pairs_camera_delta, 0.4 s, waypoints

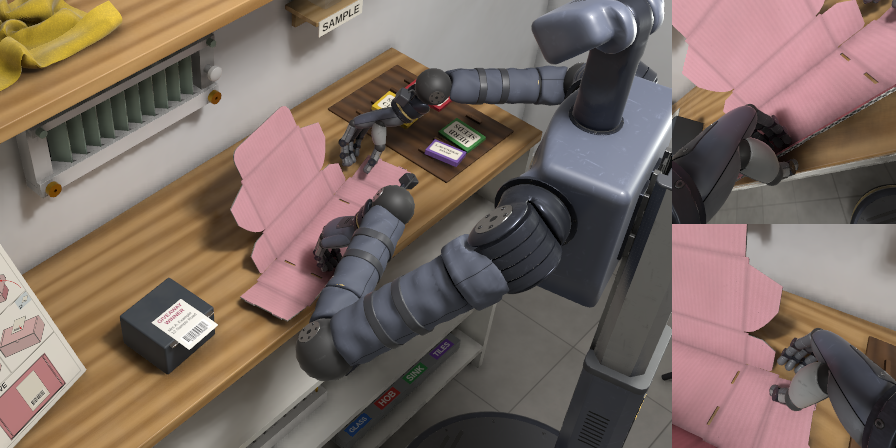R 44 -125 2071, -27 93 25, -87 -34 36, 30, tips 15 24 125, 21 70 125, 4 69 126, -13 70 122, -27 72 109. L 19 71 1903, 3 73 68, 87 31 -37, 24, tips 15 -26 125, 21 -65 125, 4 -67 125, -12 -68 121, -28 -70 110. Base. Camera 2268, 5 -71 -70

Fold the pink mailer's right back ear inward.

R: position x=-27 y=+15 z=+5 rotation rx=+0.0 ry=+0.5 rz=+0.5 thumb thumb_x=+0 thumb_y=+0 thumb_z=+0 index index_x=+0 index_y=+1 index_z=+0 middle middle_x=+0 middle_y=+0 middle_z=+0 ring ring_x=+0 ring_y=+0 ring_z=+0 little little_x=+0 little_y=+0 little_z=+0 | L: position x=+1 y=+6 z=+5 rotation rx=-0.8 ry=+0.7 rz=-0.4 grip=+5 thumb thumb_x=+0 thumb_y=+0 thumb_z=+0 index index_x=+0 index_y=-7 index_z=+2 middle middle_x=+0 middle_y=-3 middle_z=+1 ring ring_x=+0 ring_y=+0 ring_z=+0 little little_x=+0 little_y=+0 little_z=+0 | base forward=+0 left=+0 turn_left=+0.0
